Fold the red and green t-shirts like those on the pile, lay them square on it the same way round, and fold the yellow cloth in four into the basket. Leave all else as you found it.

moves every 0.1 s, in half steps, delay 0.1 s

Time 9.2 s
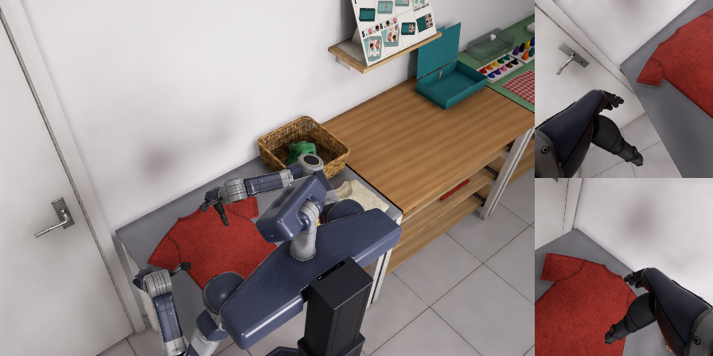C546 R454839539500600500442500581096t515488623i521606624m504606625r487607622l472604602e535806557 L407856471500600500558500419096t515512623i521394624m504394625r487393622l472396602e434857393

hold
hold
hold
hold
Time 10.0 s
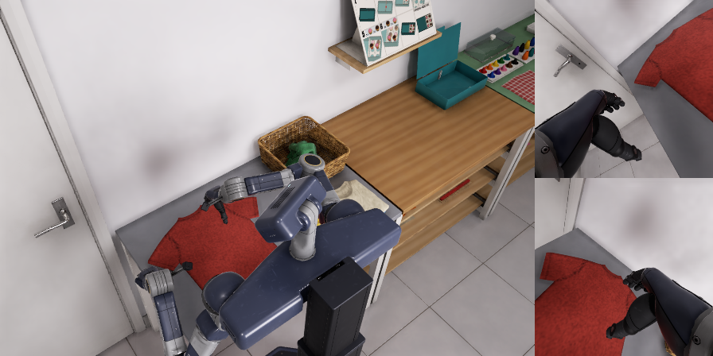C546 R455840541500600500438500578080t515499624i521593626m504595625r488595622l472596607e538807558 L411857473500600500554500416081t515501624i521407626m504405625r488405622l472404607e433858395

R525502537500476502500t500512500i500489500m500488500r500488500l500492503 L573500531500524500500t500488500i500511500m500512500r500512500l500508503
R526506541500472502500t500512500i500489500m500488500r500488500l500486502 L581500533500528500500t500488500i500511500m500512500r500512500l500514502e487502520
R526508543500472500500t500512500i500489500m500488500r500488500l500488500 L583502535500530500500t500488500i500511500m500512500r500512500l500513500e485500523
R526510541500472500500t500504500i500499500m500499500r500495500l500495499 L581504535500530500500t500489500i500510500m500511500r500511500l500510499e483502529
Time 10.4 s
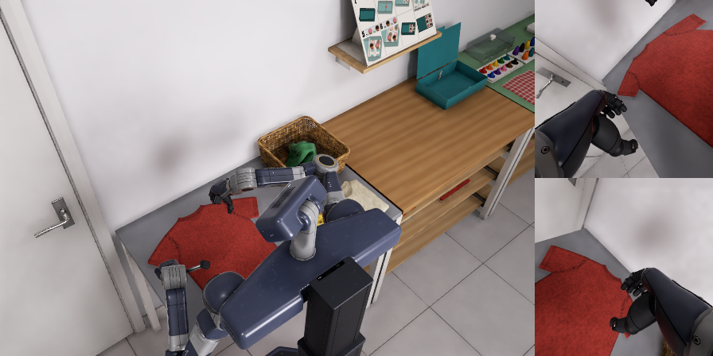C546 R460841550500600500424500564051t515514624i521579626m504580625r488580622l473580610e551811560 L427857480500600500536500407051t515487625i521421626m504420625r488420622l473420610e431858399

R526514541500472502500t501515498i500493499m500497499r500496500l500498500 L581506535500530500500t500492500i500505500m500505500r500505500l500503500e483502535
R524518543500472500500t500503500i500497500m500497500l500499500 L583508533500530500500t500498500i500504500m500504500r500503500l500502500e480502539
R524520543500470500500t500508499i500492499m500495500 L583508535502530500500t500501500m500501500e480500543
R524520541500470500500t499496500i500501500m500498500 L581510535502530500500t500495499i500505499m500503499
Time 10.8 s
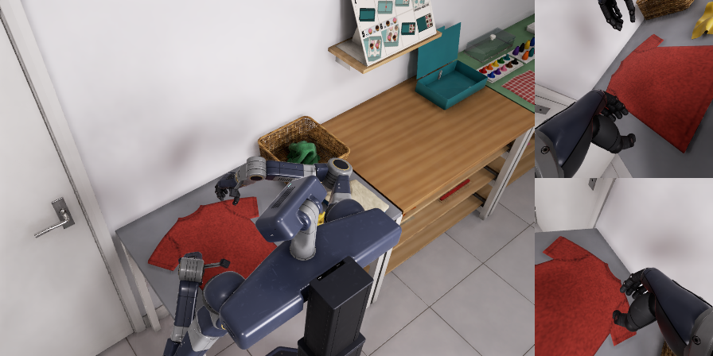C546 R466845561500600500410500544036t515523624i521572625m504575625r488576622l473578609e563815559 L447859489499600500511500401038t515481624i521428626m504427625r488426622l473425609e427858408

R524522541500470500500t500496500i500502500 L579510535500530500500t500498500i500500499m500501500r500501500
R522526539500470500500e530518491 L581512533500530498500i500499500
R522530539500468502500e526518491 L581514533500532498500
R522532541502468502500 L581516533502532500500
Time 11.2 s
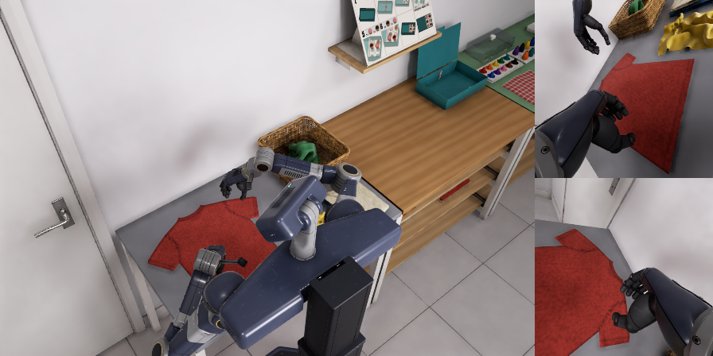C546 R470852570500600500402500521042t515518624i521575625m504575625r488576622l473578609e570820557 L465862497500600499487499401036t515479624i521428625m504428625r488427622l473425609e424858421

R522534541502468500500 L579518535502532500500
R521534537500468500500 L577518535500532498500
R519536537500468500500 L577518533500532498500
R519538537500466500500 L575520533502532500500e504490558
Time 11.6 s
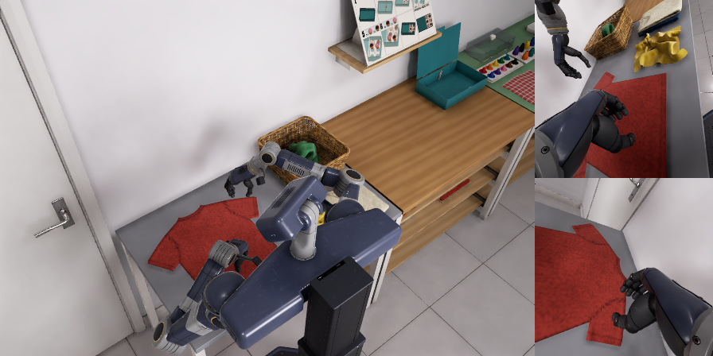C546 R474859578500600500400500501042t515518624i521575625m504575625r488576622l473578609e571825555 L480866504500600499466499406036t515479624i521428625m504428625r488427622l473425609e424858435

R519540537502466500500 L573522533502532500500e506490556
R519542535502466500500 L573524531502530498500e510492554
R517542533502466500500 L571524531500530498500e514492555
R515542533500468500500 L569526531500532500500e516490553
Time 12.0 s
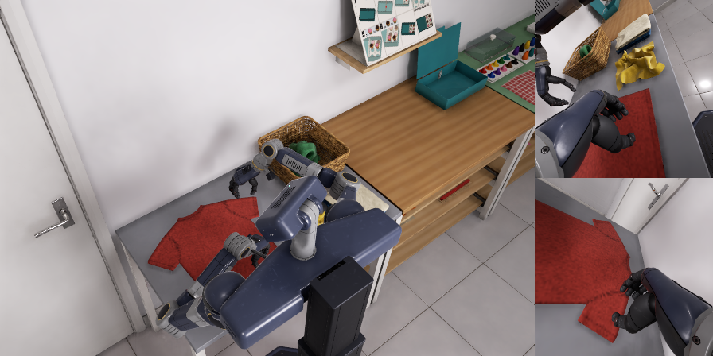C546 R478868586500600500403500475042t515518624i521575625m504575625r488576622l473578609e567827555 L496871511499600499445499417036t515479624i521428625m504428625r488427622l473425609e426855448

R513546531500468500500 L567532531502532498500e518490547
R513548529502468500500 L561536528502530498500
R511548524502470500500 L551540524502526498500
R507544518502474500500 L541540518502522498500
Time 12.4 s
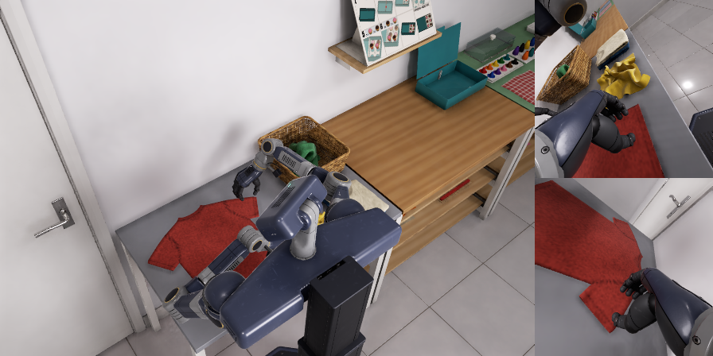C546 R481879593499600500412499453042t515518624i521575625m504575625r488576622l473578609e558827556 L509879518499600499427499431036t515479624i521428625m504428625r488427622l473425609e431854458

R506532510502482500500 L528532511502516500500
R504518504502488500500 L514520507500510500500
R502508500 L506508502
hold
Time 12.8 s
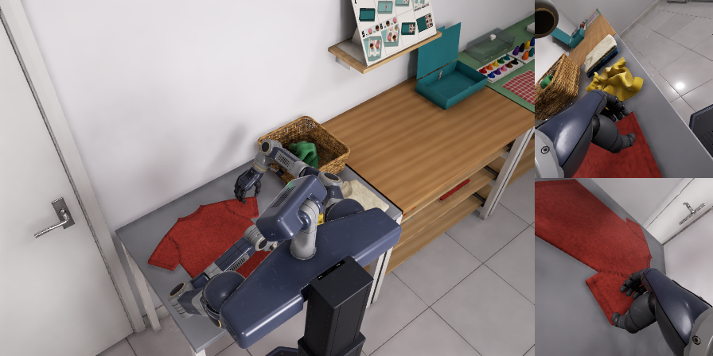C546 R482884595499600500417499444042t515518624i521575625m504575625r488576622l473578609e552827556 L514884520499600499422499438036t515479624i521428625m504428625r488427622l473425609e433853460

hold
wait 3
R500496496 L498498496
hold
hold
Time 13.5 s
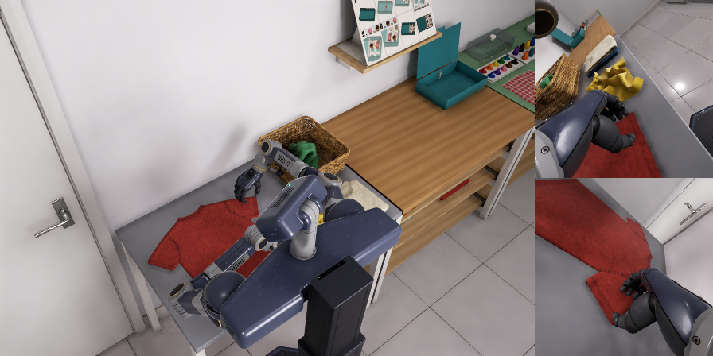C546 R482884595499600500417500445042t515518624i521575625m504575625r488576622l473578609e553827556 L513884520500600500422499438036t515479624i521428625m504428625r488427622l473425609e432854460

hold
R498502496 L500502496
R496506496500500498500 L500506498
R496510496 L498510498502500498500
R496510496 L498512498
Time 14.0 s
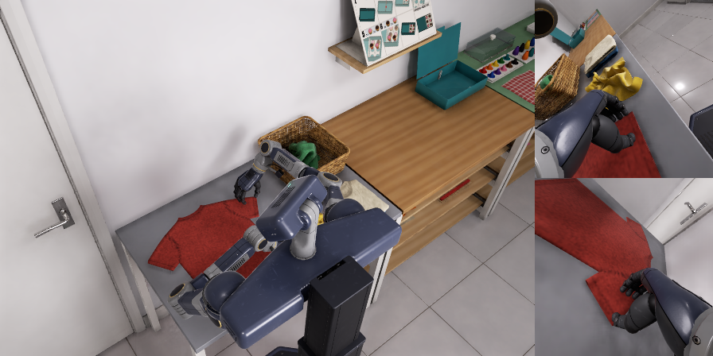C546 R481885595500600500417500444042t515518624i521575625m504575625r488576622l473578609e551827555 L513885520500600500422499438036t515479624i521428625m504428625r488427622l473425609e433854459

R496510496 L498510498
R496506496500500500500 L500508498
hold
R500500498
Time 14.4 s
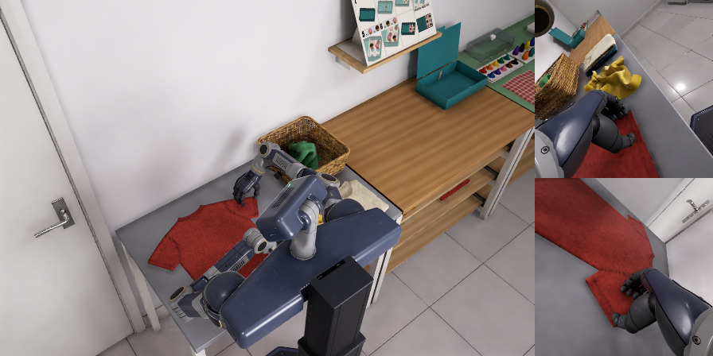C546 R480887594500600500417500445042t515518624i521575625m504575625r488576622l473578609e550828555 L513887520500600500422500438036t515479624i521428625m504428625r488427622l473425609e433855458

hold
hold
hold
R500498496 L500502498
R500500496 L500504498
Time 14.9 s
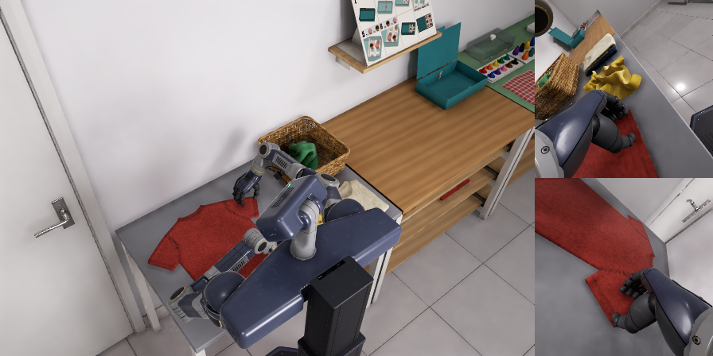C546 R480887594500600500417500445042t515518624i521575625m504575625r488576622l473578609e550828555 L513887520500600500422500438036t515479624i521428625m504428625r488427622l473425609e433855458

R500502496 L498504498
R500502498 L498504498
L500504498
R500500496
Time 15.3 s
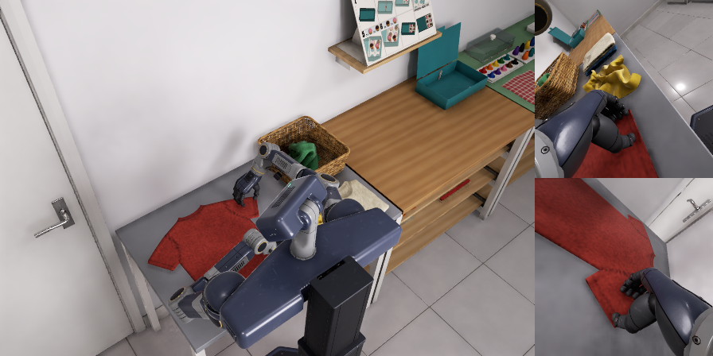C546 R480888594500600500417500445042t515518624i521575625m504575625r488576622l473578609e550828555 L513889520500600500422500438036t515479624i521428625m504428625r488427622l473425609e433856457

R500500496 L500502496
R500502498
R500502498 L500502498
hold
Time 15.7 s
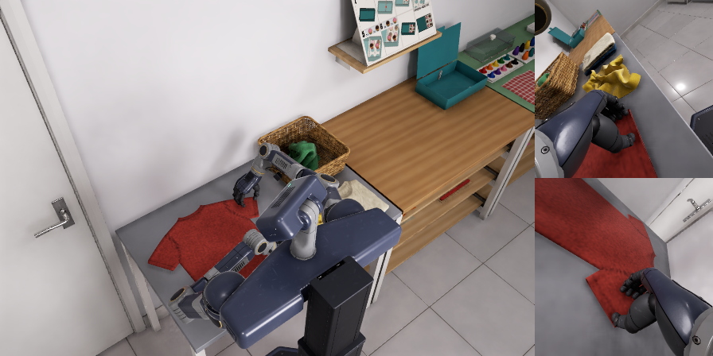C546 R480889594500600500417500445042t515518624i521575625m504575625r488576622l473578609e549828555 L513889520500600500422500438036t515479624i521428625m504428625r488427622l473425609e433856457

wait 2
R500502498t500500501m500500501 L500504498
R500504498
L500506498
R502506498t499500500
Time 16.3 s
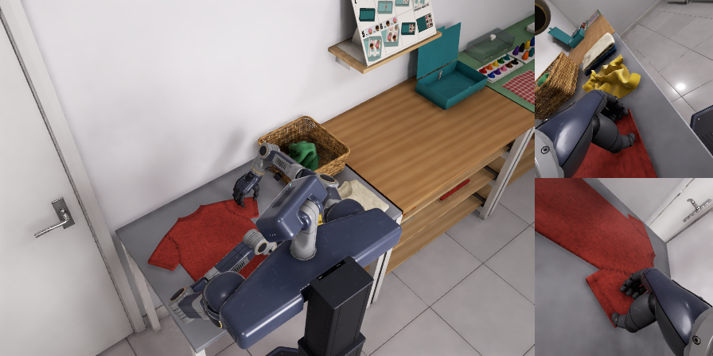C546 R480889594500600500417500445042t515518625i521575625m504575625r488576622l473578609e549828555 L513889520500600500422500438036t515479624i521428625m504428625r488427622l473425609e433856457

Lm500499500
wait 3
L500504498
hold
Ri500500501m500501500
hold
hold
R500506496t500505500i500493500m500495500r500495500l500495500 L498504496t500495500i500505500m500505500r500505500l500505500
R498506496 L496504496
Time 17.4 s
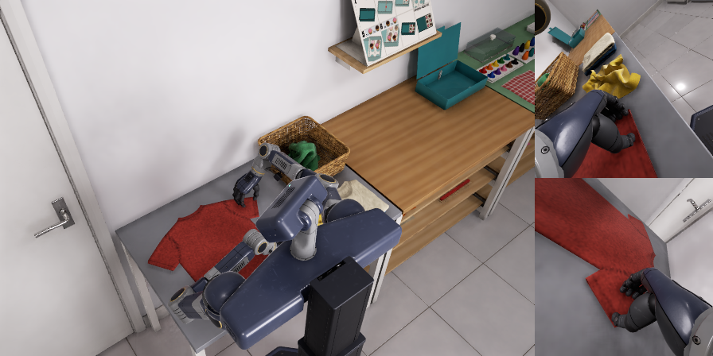C546 R480889594500600500417500445040t515519625i521574626m504574625r488575622l472577609e549828555 L513889519500600500422500438034t515478624i521429625m504429625r488428622l472426609e433856457

R496506494t500505500i500492499m500495500r500495500l500495500 L496506494t500495500i500505500m500505500r500505500l500505500
R496506494t500505500i500492499m500495500r500495500l500495500 L496506494t500495500i500505500m500505500r500505500l500505500
R496506494t500505500m500495500r500495500l500495500 L494504494i500505500m500505500r500505500l500505500
R496506494t500505500i500495500m500495500r500495500l500495500 L494504494t501496500i500505500m500505500r500505500l500505500
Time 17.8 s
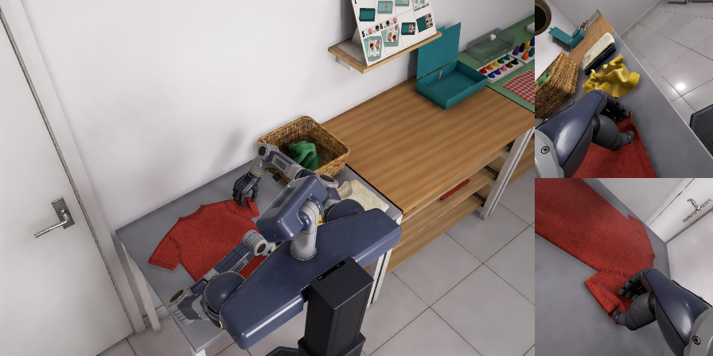C546 R479889594500600500417500445027t515524625i521565625m504567625r488568622l472569609e549829555 L512889519500600500422500437021t515472624i521436625m504436625r488436622l472433609e432856456

R496506492t500506500i500495500m500495500r500495500l500495500 L496506496t500496500i500505500m500505500r500505500l500505500
R496506492t500506500i500495500m500495500r500495500l500495500 L494506496t500496500i500505500m500505500r500505500l500505500
R496504492t500506500i500495500m500495500r500494500l500495500 L494506494t500496500i500506500m500505500r500505500l500505500
R494504492t501507499i500495500m500495500r500494500l500495500 L494506494t500496500i500506500m500505500r500505500l500505500
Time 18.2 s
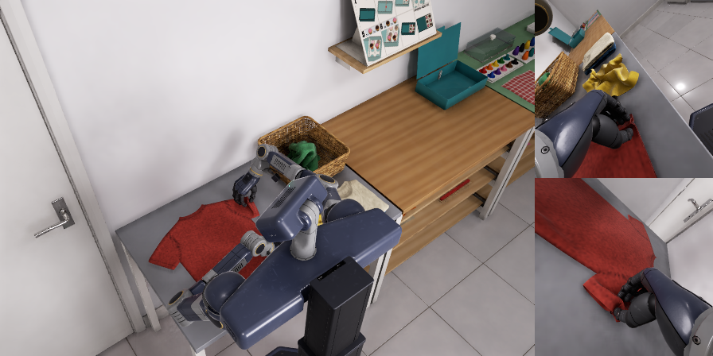C546 R478889593500600500417501445014t514530625i521558626m504560625r488560622l472562609e549829555 L511889518500600501422501438009t515467624i521443626m504443625r488443622l472441609e432857454

R494504494t501507499i500494500m500495500r500494500l500495500 L494506494t500496500i500506500m500505500r500505500l500505500
R494504494t500506500i500494500m500495500r500494500l500495500 L494506494t500496500i500506500m500505500r500506500l500505500
R496504492t500504500i500494500m500495500r500494500l500495500 Lt500496500i500507499m500506500r500506500l501505500
R496504492t500505500i500494499m500495500r500494500l500495500 L498506496t500495500i500507498m500506500r500506500l501505500
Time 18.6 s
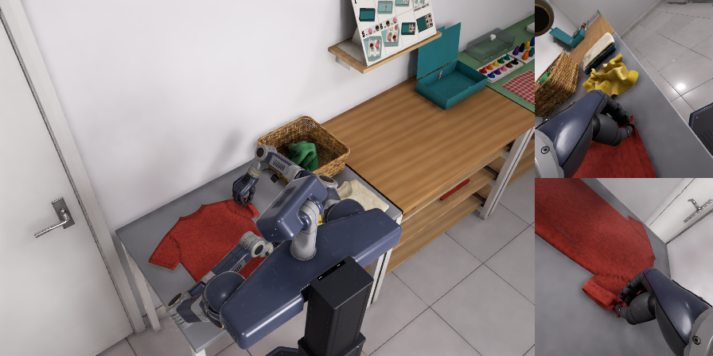C546 R477889592500600500417500445003t515535625i521552626m504554625r488552622l472556609e549829555 L510889517501600501422501438001t515464625i521448626m504448626r487450622l472447609e431857453

R496504494t500506499i500494498m500495500r500494500l501495500 L498506496t500494500m500506499l500505500
Rt500502500m500495500l501495500 Lt501490497i499507497m500503498
Rt500504499i500498499l500495500 Lt503475491i498514494m501508496
R500506496t502517495i499492497m500497498l500497500 Lt505463482i497520490m501512493
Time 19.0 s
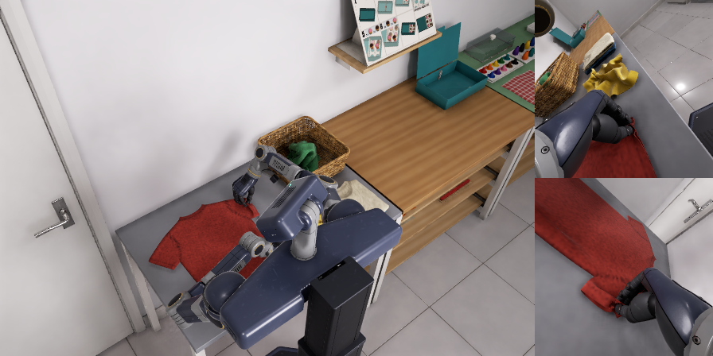C546 R476889591500600500417500445000t515535625i522550625m504550626r487547622l472550609e548829554 L510889517500600501422501438000t514464625i520450625m504449626r487452622l472451609e431857453

Rt503530488i498485494m500494496 Lt506461480i498522489
Rt505538481i497479490m501491494
Rt505537481
hold
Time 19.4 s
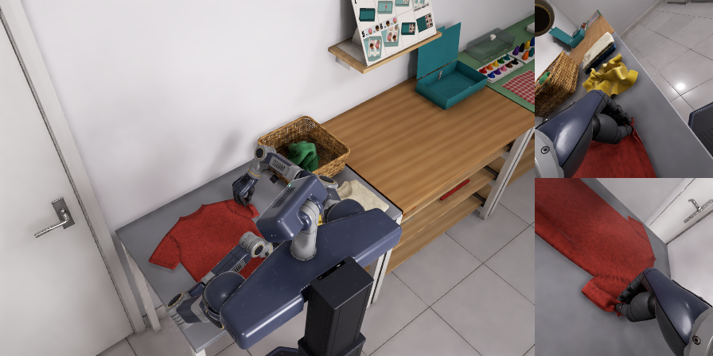C546 R476889592500600500417500445000t515538625i521550626m505550625r488547622l472549609e549829554 L510889517500600501422501438000t514463625i522449626m502451625r487453622l472451609e431857453

hold
R500504496
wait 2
R500500496 L500504498
R498494494 L498500498
R496484494500500498500 L498496496500502500500
R492474492 L498490496502502498500
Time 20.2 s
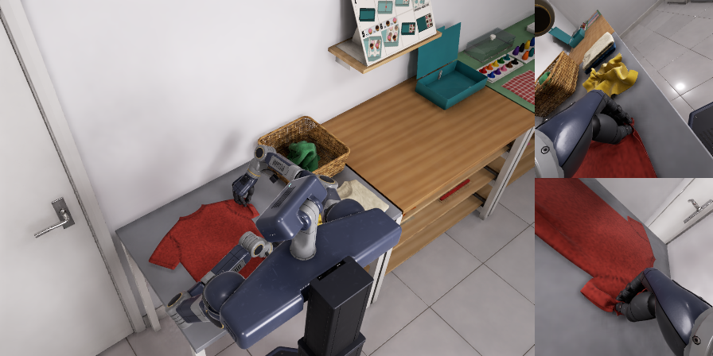C546 R476887591501600500417501445000t515539625i521550626m505550625r488547622l472549609e549829555 L510888517500600500422501438000t514463625i522449626m502451625r487453622l472451609e431857453

R488466488502500496500 L496486494502502496500
R487462485 L496484494502502496500
R483464483504500494500 L494486494504502494500
R481466483504500492500 L492488494506500494500
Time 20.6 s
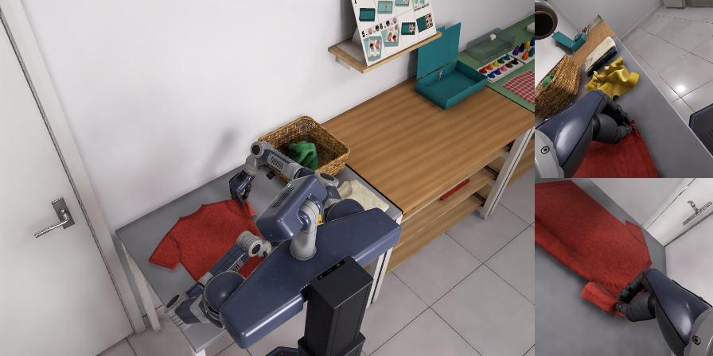C546 R473880589504600502417505445000t515539625i521550626m505550625r488547622l472549609e549826556 L509885516504600503421504439000t514463625i522449626m502451625r487453622l472451609e430857451

R477468479504498492500 L492490492506500492500
R475472479506500492500 L492490490506500492500
R475476477506500492500 L490492490506500492500
R473476475506500490500 L492494490506500490500
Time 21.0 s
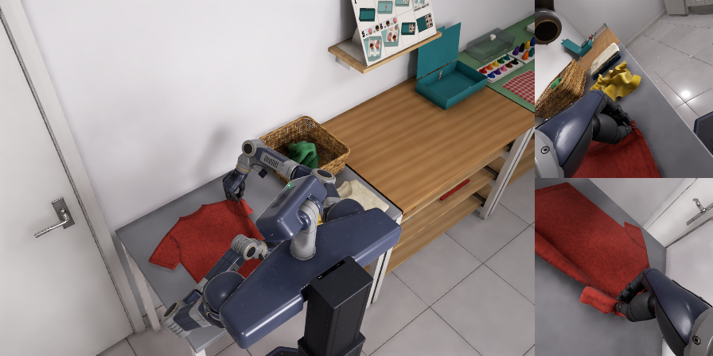C546 R468874585510599506417512445000t515539625i521550626m505550625r488547622l472549609e546823556 L507883515509599507421512439000t514463625i522449626m502451625r487453622l472451609e429859444

R471480475506500490500e472476503 L490494492506500490500
R469482475506500490500 L490494490508500490500
R469484473508500490500 L490494490508500490500
R469488473508500488500 L490494490506500490500t506463481
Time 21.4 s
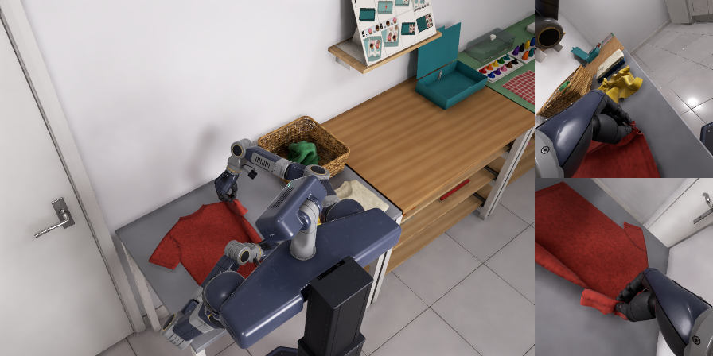C546 R462870580518598511419521446000t515539625i521550626m505550625r488547622l472549609e540819557 L505882514517598513423522440000t514463625i522449626m502451625r487453622l472451609e429862436

R469490473508500488500 L488496490508500490500
R467494473506500490500 L488498490508500488500
R467498473508500490500 L490500490508500488500
R467504473508500488500 L490500490508500490500
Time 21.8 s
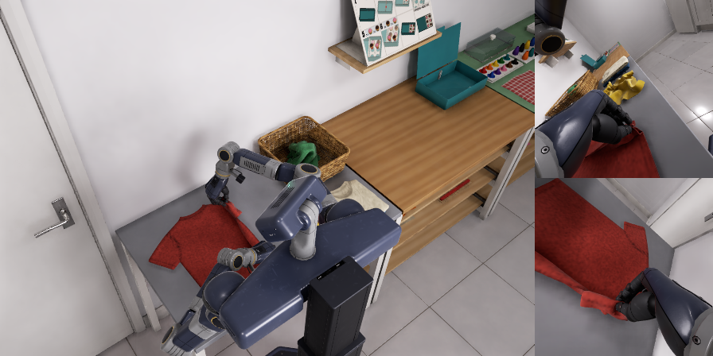C546 R455869575526595517421531447000t515539625i521550626m505550625r488547622l472549609e531816555 L503882512525595519425532442000t514462625i522449626m502451625r487453622l472451609e430863426

R469508473508500488500 L490500490508502490500
R471510473506500490500 L490502492506502490500
R471512475506500490500 L490504492506500490500
R471516475508500490500e451490476 L490504490506500490500
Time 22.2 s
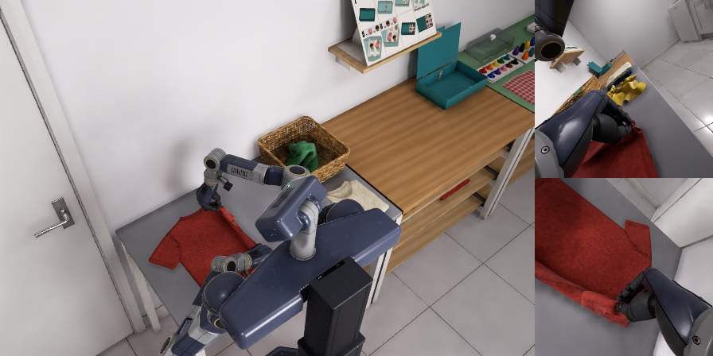C546 R448871570534591522424540449000t515539625i521550626m505550625r488547622l472549609e521814551 L501882510532591524427540444000t514462625i522449626m502451625r487453622l472451609e429862419

R471518475508500490500e451490472 L490504490508500490500
R473518475506500490500 L492504492508500490500
R475520475506500492500 L492506492506500492500
R475524477506498492500 L492508492506500492500
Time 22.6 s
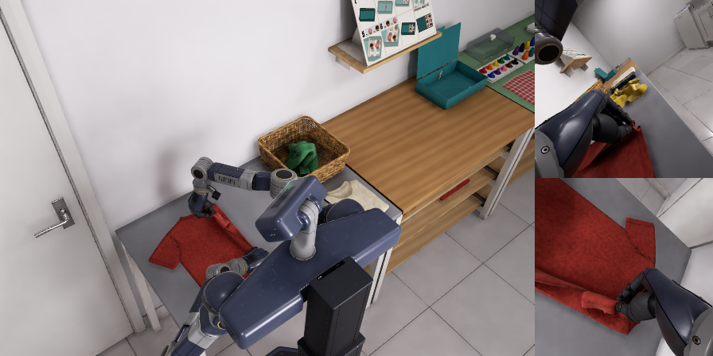C546 R442876565541587526427548451000t515539625i521550626m505550625r488547622l472549609e511813544 L499883509539587529431549447000t514462625i522449626m502451625r487453622l472451609e429861412

R477526479506498492500 L494508492506500492500
R479526479506500492500 L494508494506500492500
R481524483506500494500 L494508494504500492500
R485522485504500494500 L496506496504500494500
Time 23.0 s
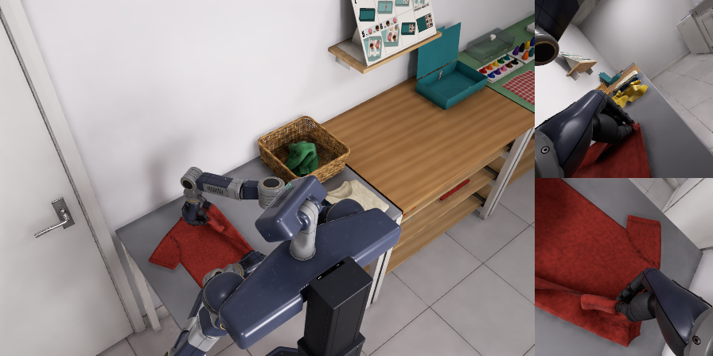C546 R436882561546583531431555453000t515539625i521550626m505550625r488547622l472549609e501813534 L497885508544583534434556449000t514462625i522449626m502450625r487453622l472451609e431861407

R492514488504500496500 L498504496502500496500
R498506490 L500502496502500498500
hold
R504500498
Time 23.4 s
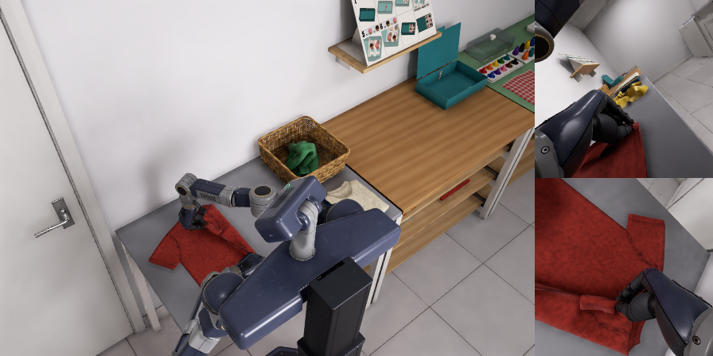C546 R435884559547582532432557454000t515539625i521550626m505550625r488547622l472549609e496814528 L497885507545582535435557450000t514462625i522449626m502450625r487453622l472451609e432861406

hold
hold
R504498498
hold
R506498500 L504500500
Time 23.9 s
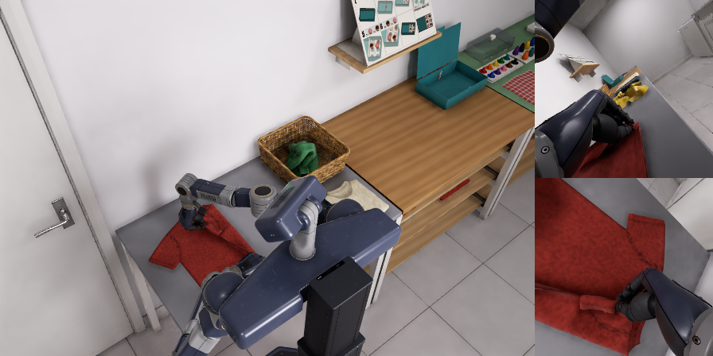C546 R435884559547582532432557454000t515539625i521550626m505550625r488547622l472549609e496814529 L497885507545582535435557450000t514462625i522449626m502450625r487453622l472451609e432861406

hold
L504500500
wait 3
Rt505535482m500491495 L502498498t506464482i497522490m503510495
R504496498t503524489i498489495m499498497r499506500l499506501 L500496498t504475489i498512495m502504497r499493501l499494501
